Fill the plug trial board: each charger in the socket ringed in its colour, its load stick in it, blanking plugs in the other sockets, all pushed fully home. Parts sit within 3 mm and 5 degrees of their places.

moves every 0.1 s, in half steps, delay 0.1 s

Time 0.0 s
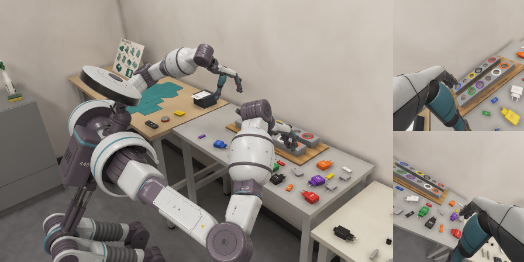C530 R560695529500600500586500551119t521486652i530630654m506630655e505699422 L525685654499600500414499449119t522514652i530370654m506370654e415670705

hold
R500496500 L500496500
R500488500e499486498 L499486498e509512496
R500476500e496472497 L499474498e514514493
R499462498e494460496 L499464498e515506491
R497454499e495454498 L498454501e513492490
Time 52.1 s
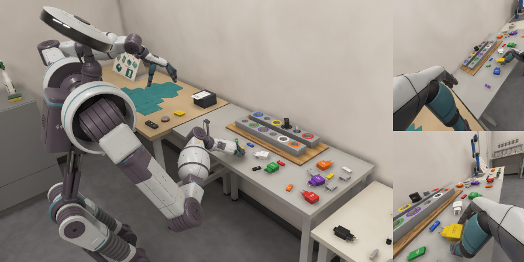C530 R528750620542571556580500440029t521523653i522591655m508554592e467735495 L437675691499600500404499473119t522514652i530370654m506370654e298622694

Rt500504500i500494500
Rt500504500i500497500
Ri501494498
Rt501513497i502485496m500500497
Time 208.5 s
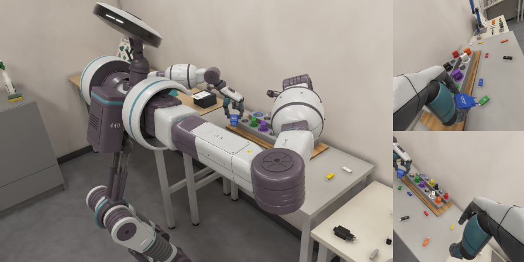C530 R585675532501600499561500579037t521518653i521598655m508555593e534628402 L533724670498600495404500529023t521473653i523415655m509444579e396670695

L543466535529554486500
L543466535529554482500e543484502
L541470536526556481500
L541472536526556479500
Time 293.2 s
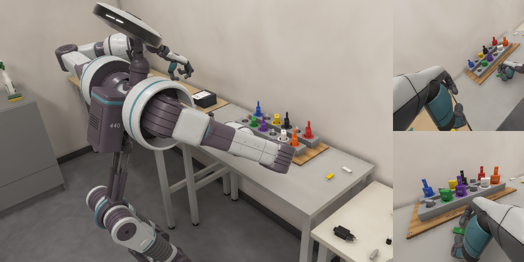C530 R529751651503577563600499496015t524533633i526583635m509554593e560694521 L464675691499600500408499462015t524467633i526418635m509445592e326626678

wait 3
R506502499501500502500
R513506500e505494496
R513516500e502496495
R509524500502500499500e498504496
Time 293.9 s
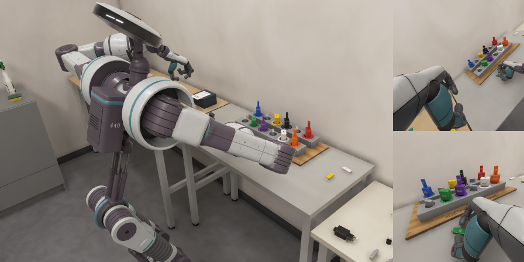C530 R530752651503577564600500496015t524533633i526583635m509554593e560694521 L464675691499600500408499462015t524467633i526418635m509445592e326626678

R504524500
R502518499
hold
hold
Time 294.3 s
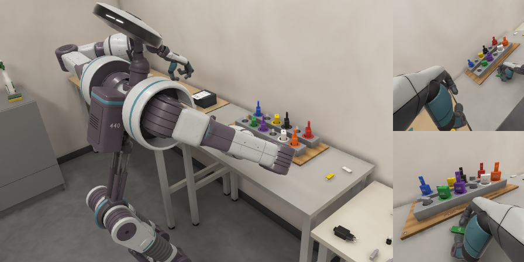C530 R531755651503576564600499496015t524534633i526583635m509554593e559695520 L464675691499600500408499462015t524467633i526418635m509445592e326626678

hold
Rt499501501i500498500
Rt499504500i500495500
R500502500
Ri500495500
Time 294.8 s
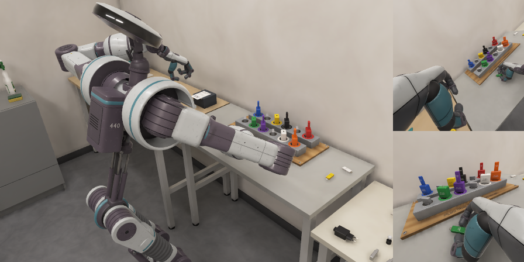C530 R531755651503577564600500496012t525535633i526580635m509554593e559695520 L464675691499600500408499462015t524467633i526418635m509445592e326626678

Rt499502500i500495500
Ri501495500
Rt500502501i501495500
Rt500503501i501495500
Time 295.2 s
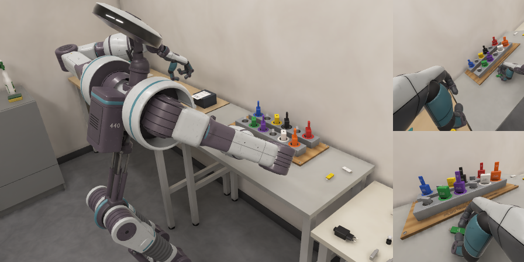C530 R531755651503577564600499496006t525538633i527575636m509554593e559695520 L464675691499600500408499462015t524467633i526418635m509445592e326626678

Rt499500500i500499499
Rt499503498i500497497m500500497
Rt500505497i501495496m500499496
hold
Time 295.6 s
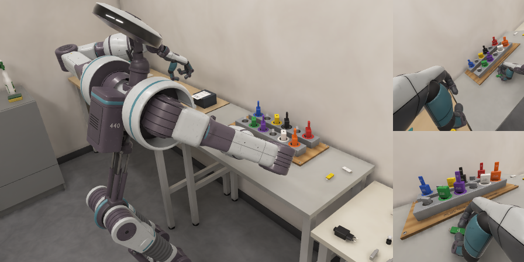C530 R531756651503577564600499496005t525539632i527573635m509554591e559695520 L464675691499600500408499462015t524467633i526418635m509445592e326626678

Rt500507498i501493498m500500496
Rt500505499i501494498m500500496
Rt500503500i501496499m500500496
R500500500m500500496
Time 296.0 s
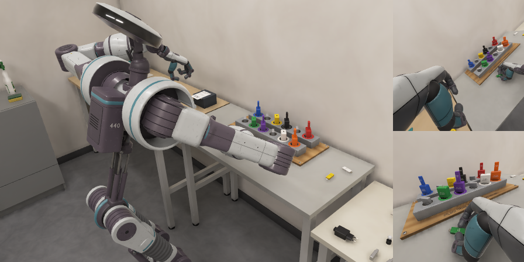C530 R531756651503577564600499496004t525539632i527573635m509554586e559695520 L464675691499600500408499462015t524467633i526418635m509445592e326626678

R500494500i500497499m500500496
R503482501498498501500i500496498m500500496
R504464503496496500500t500503499i500497499m500501497e515474504
R511444508487488500500m500501499e527448511
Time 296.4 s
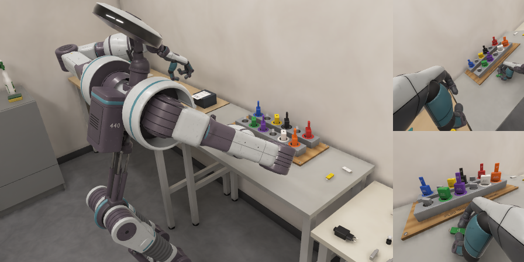C530 R531753651502577564600500497004t524539633i527573636m509554582e559695520 L464675691499600500408499462015t524467633i526418635m509445592e326626678

R519426517473476499500e541418521
R527420525462466498500e547398529
R530426526454460495500t501504499i501496498m500501500e542390538
R530440526452456492500t501504498m500501499e533394546
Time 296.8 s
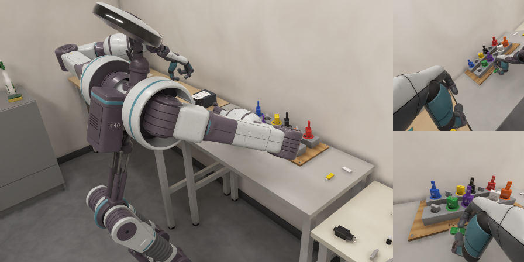C530 R535740653495588547599499514005t524539633i527573636m509555581e566681524 L464675691499600500408499462015t524467633i526418635m509445592e326626678

R529446528452456487500t501505498i501495497m500501498e522398552
R528456527455456484500t501506498i501494497e513406556
R527458529456456481500t501506498i501493497e504412560
R525468526459458477500e498420561
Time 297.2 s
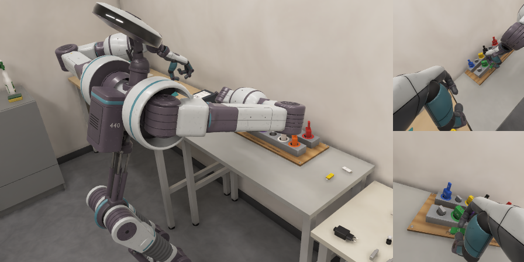C530 R541731657495599515590498543005t525539633i527573635m509556579e571660534 L464675691499600500408499462015t524467633i526418635m509445592e326626678

R525470526460458472500t501507498i501492497
R525470526463456469500
R524474524465456468500
R524476522469458466500e482440551
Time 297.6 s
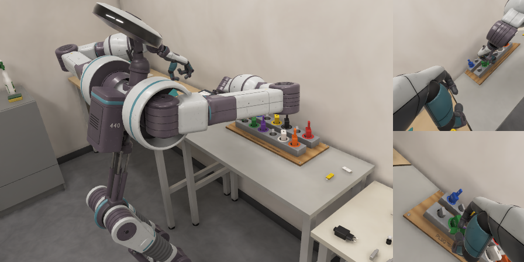C530 R548724662518597486570497572005t525539633i527572636m509556579e569643548 L464675691499600500408499462015t524467633i526418635m509445592e326626678

R524478522471458463500e482442546
R522480523474456459500e482446542
R520486519478456457500e483454534
R522486518483458459500e486458526
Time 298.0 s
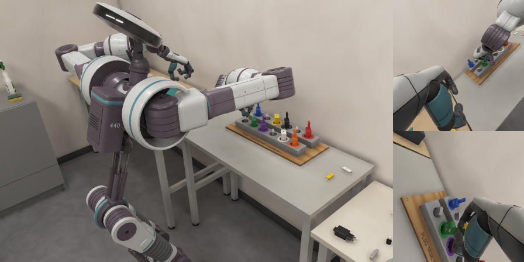C530 R553720665545586478548497588005t525539633i527572636m509556579e566634555 L464675691499600500408499462015t524467633i526418635m509445592e326626678

R522490514487462462500
R519502511488468466500e493490510
R515506508493474470500e500516500
R511512508497480479500t501505498i501495497m500500499e504528494
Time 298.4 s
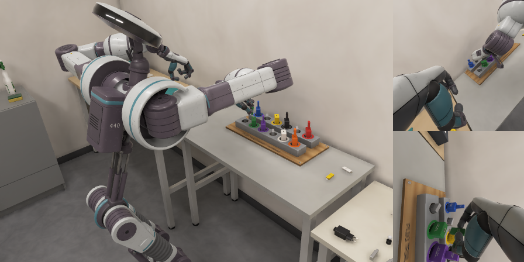C530 R558718669572568487521496598005t525539633i527572636m509556579e564629559 L464675691499600500408499462015t524467633i526418635m509445592e326626678

R506516504499488487500t501506498i501494497e504524494
R505510502499494494500t501505498i501495497
Rt501503499i501496498m500500501
R500504500m500500502
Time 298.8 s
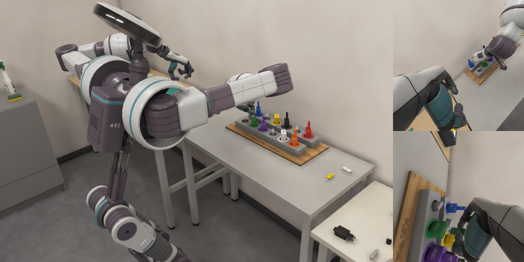C530 R560720670577563490515496599005t525539633i527572636m509556578e564632559 L464675691499600500408499462015t524467633i526418635m509445592e326626678

hold
Rm500499502
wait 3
R497504499
R497508499
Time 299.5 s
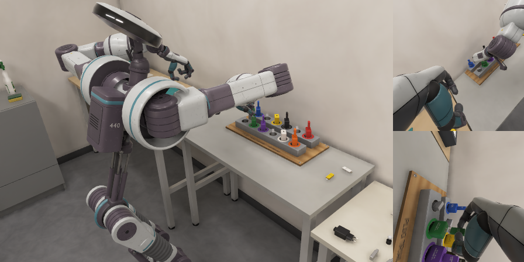C530 R560721670577563490515496599005t525539633i527572636m509555581e564632559 L464675691499600500408499462015t524467633i526418635m509445592e326626678

R497514499
R500514500
R500514500
R500512500
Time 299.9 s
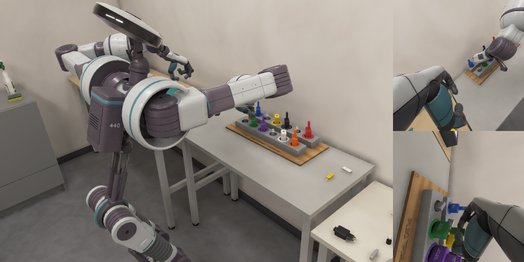C530 R559723670577563490515496599005t525539633i527572636m509555581e564634559 L464675691499600500408499462015t524467633i526418635m509445592e326626678

hold
hold
hold
hold
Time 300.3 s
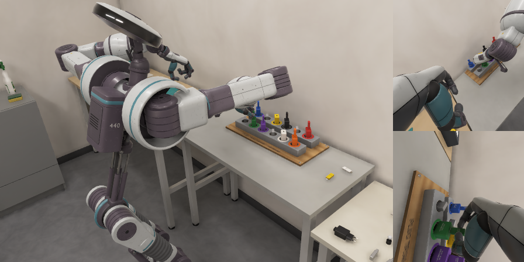C530 R559724670577563490515496599005t525539633i527572636m509555581e564635559 L464675691499600500408499462015t524467633i526418635m509445592e326626678

hold
R500502500t500502499i500498499
Rt501500500i500499500
Rt500499500i500501500
hold
R500502500t500499500i500501500
R500500500t500498500i500501500
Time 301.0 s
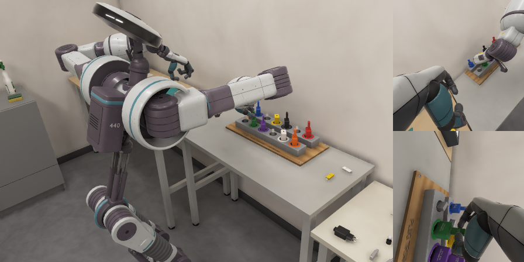C530 R559724670577563490515496599007t525537633i527574636m509555581e564635559 L464675691499600500408499462015t524467633i526418635m509445592e326626678

R499488498t500494501i499506500m500500501
R500472496498500501500t500493500i499510499m500499506e503476496
R501456484496500502500t500496500i499508499m500500507e508462489
R503452472494500501500t499500499m500500508
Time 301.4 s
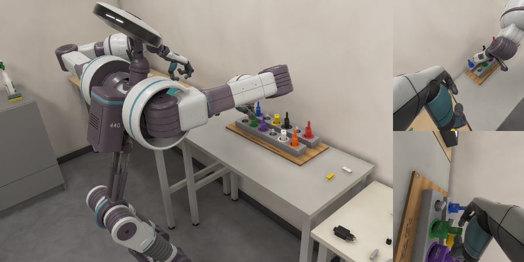C530 R559721669577563490515497599016t525531634i526581636m509554584e564634559 L464675691499600500408499462015t524467633i526418635m509445592e326626678

R502474466494502501500t500503500m500500506
R503498472496502500500t500502500
R501520484m500500502
R500524496498500501500m500500501
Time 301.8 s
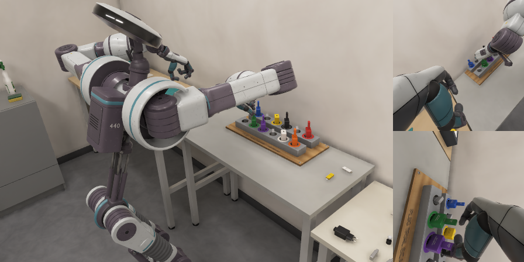C530 R559717663576563488516500599015t525533633i526583635m509554592e567629555 L464675691499600500408499462015t524467633i526418635m509445592e326626678

R501522502
R499524503m500500501
R500524500
R500522500
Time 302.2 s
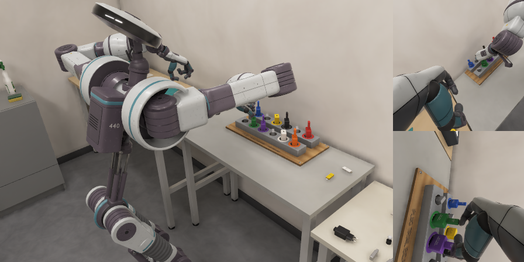C530 R559719663576563488516499599014t525533633i526581633m509554593e567631555 L464675690499600500408499462015t524467633i526418635m509445592e326626678

Ri499502503e496502506
hold
Ri499503504
hold
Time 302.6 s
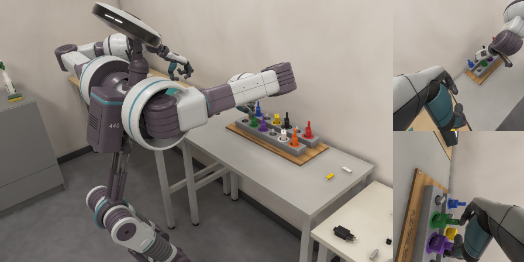C530 R559719663576564488516499599014t525533633i526581634m509554593e567630555 L464675690499600500408499462015t524467633i526418635m509445592e326626678

Ri499504504
Ri499504504
hold
R502516499i499505505
R502506499
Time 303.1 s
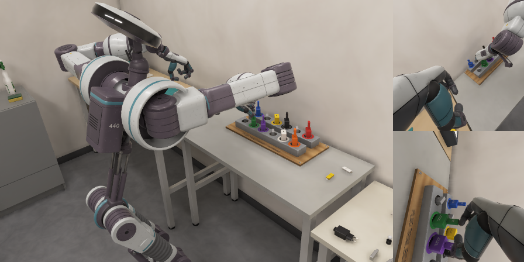C530 R559719663576564488516499599014t525533633i526581634m509554593e567630555 L464675690499600500408499462015t524467633i526418635m509445592e326626678

R504484498
R505454497e503464492
R506422493498502501500i500500499e506444484
R503404483499502503500i501497497e511436471
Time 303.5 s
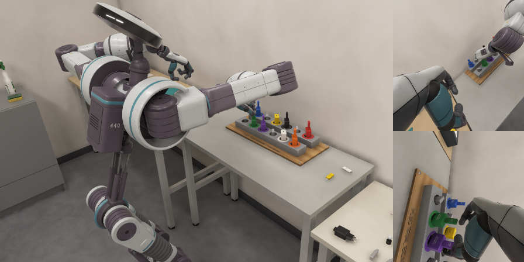C530 R560713663576564488516500599016t525533633i525586639m509554593e568624553 L464675691499600500408499462015t524467633i526418635m509445592e326626678

R506416466501504506500e517446457
R509434454502506508500i500498498
R515462447501508511500i500499499
R514478449501506511500
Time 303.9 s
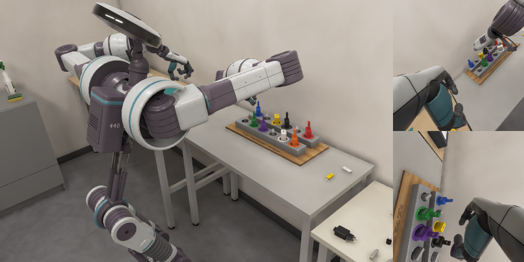C530 R561697655573567486518500598015t525533633i526583636m509554593e572615542 L464675691499600500408499462015t524467633i526418635m509445592e326626678

R512488459502504508500
R506494471501504506500e509492472
R502496486
R500498496
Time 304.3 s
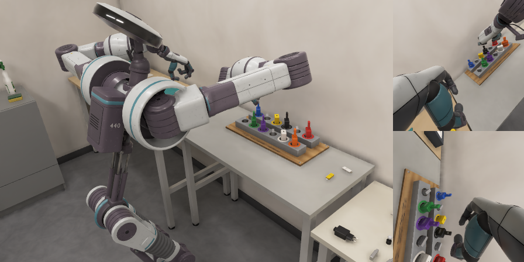C530 R563695647569571485521500598015t525533633i526583635m509554593e574614535 L464675691499600500408499462015t524467633i526418635m509445592e326626678

hold
hold
hold
hold
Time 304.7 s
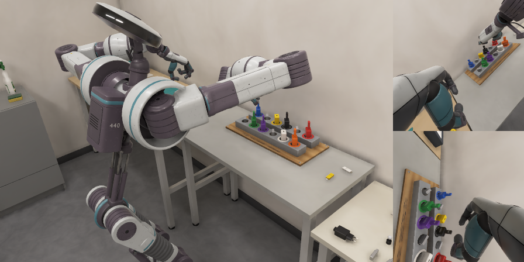C530 R563695647568571484522501598015t525533633i526583635m509554593e574614535 L464675691499600500408499462015t524467633i526418635m509445592e326626678

B501497501
B503491503
B505483506
B507476508
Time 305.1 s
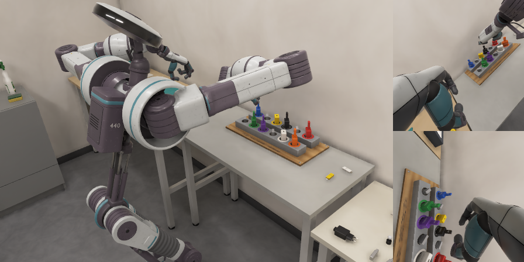C530 R563695647569571485521501598015t525533633i526583635m509554593e577614535 L464675690499600500408500461015t524467633i526418635m509445592e327626675

B508471510
B509467511
B510464513
B511463513
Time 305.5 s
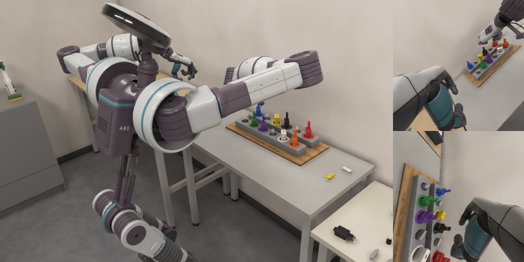C530 R570695644569571486519501598015t525533633i526583635m509554593e584614533 L470675684499600500409499459015t524467633i526418635m509445592e332626668

B511463513
B510465512
B509468511
B508473510
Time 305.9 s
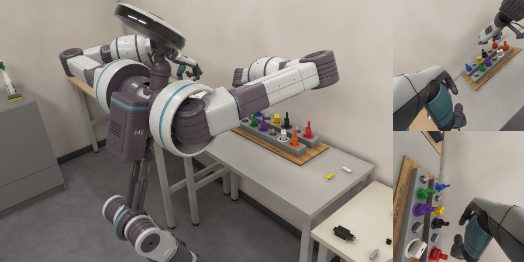C530 R579695640569571489515501599015t525533633i526583635m509554593e599614529 L478675676499600500410499456015t524467633i526418635m509445592e341626653

B506479508
B504485506
B502492503
hold
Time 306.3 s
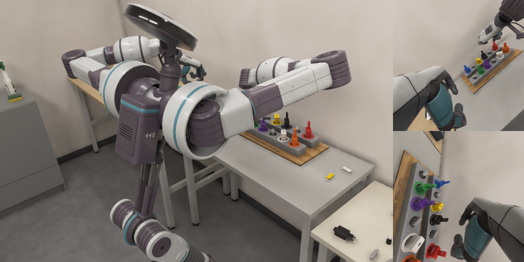C530 R583695638569571491513501599015t525533633i526583635m509554593e604614528 L481675672499600500411499454015t524467633i526418635m509445592e344626648

hold
R497500499 L498500501
R503498488501502502500 L510500493
R511494471501504506500 L525502484497500499500
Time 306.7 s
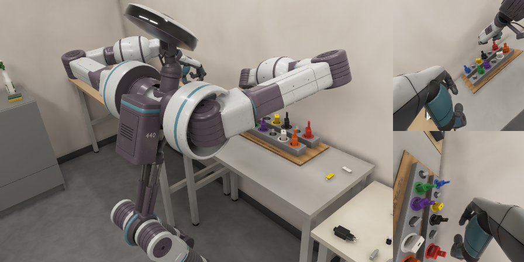C530 R583695638570571491513501599015t525533633i526583635m509554593e605614528 L481675672499600500411499454015t524467633i526418635m509445592e344626647

R522488443501506513500 L552512469495500498500
R528484418503508516500e532490408 L571520458492500497500
R534480398505512520500e532486385 L587528446491500495500
R536478388503514521500 L594532441490498493500
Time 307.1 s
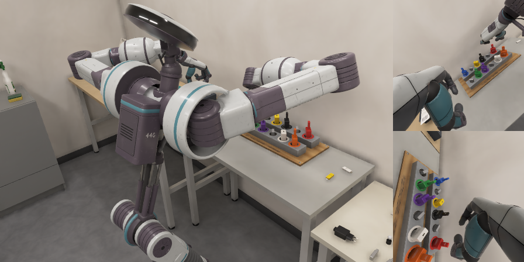C530 R586693628564576489516500599015t525533633i526583635m509554593e609613516 L490677667501600497411499454015t524467633i526418635m509445592e352629653

R538476387504514522500 L595534440490498493500
R539480385504512522500e519502352 L595538440490500493500
R539478385507514523500e510502347 L596538442490500493500
R539476385507514523500e499502346 L596538442490500493500e598544540
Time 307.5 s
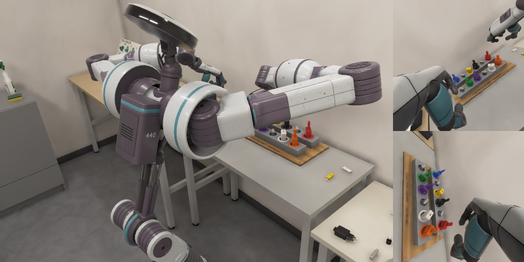C530 R594688602550586487526500597015t525533633i526583635m509554593e615613481 L511685653505599489412499453015t524467633i526418635m509445592e374641666

R538478383506514522500e490508341 L595538442490500493500
R539476385506514522500e480508339 L595534442490500493500
R538480383507514523500e468516343 L593540439490500493500
R538480383507514523500e458524345 L595542440490500493500
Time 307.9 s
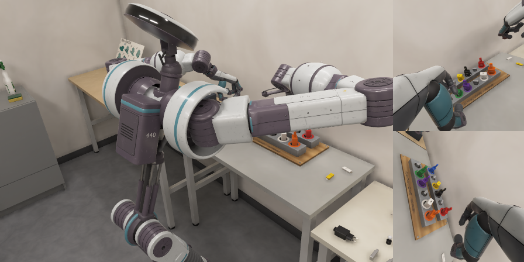C530 R600684582537592487534500594015t525533633i526583635m509554593e612614457 L528691643509598483412499453015t524467633i526418635m509445592e389647671

R539476385508514521500e448526347 L596538442490498493500
R537480386508512521500e439530350 L595540442490498493500
R539478385509512520500 L594538441490500493500
R538476383509514520500 L595538442490500493500
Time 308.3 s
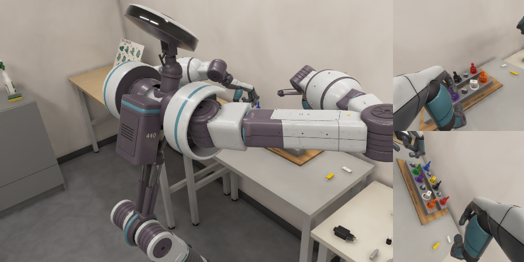C530 R608680556520598491543500590015t525533633i526583635m509554593e599621418 L550700629513596475412499453015t524467633i526418635m509445592e415660673

R534482389509514520500 L594544441490500493500
R531482401508512518500 L595540442492498493500
R527484421507508514500 L595540442492498493500e594550478
R521490437506508513500 L595542442489498492500e590548475
